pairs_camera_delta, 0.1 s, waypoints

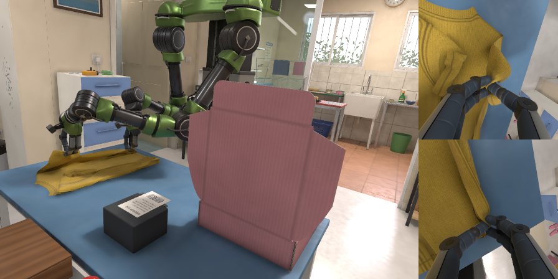R -365 36 1223, -31 85 42, -56 -52 64, 0, tips 0 -8 145, 12 4 147, -12 2 146. L -521 44 986, -31 85 42, -78 -48 40, 0, tips 0 8 144, 12 -3 146, -12 -3 146. Base. Camera 1188, 8 -96 -28

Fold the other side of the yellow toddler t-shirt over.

R: position x=+6 y=+3 z=-3 rotation rx=+3.5 ry=-2.2 rz=+3.7 thumb thumb_x=+0 thumb_y=+30 thumb_z=-19 index index_x=+0 index_y=-26 index_z=-15 middle middle_x=+0 middle_y=-22 middle_z=-13 | L: position x=+20 y=+11 z=-13 rotation rx=+3.8 ry=-2.2 rz=+3.4 thumb thumb_x=+0 thumb_y=-30 thumb_z=-19 index index_x=+0 index_y=+25 index_z=-15 middle middle_x=+0 middle_y=+24 middle_z=-14 | base forward=+0 left=+0 turn_left=+0.0
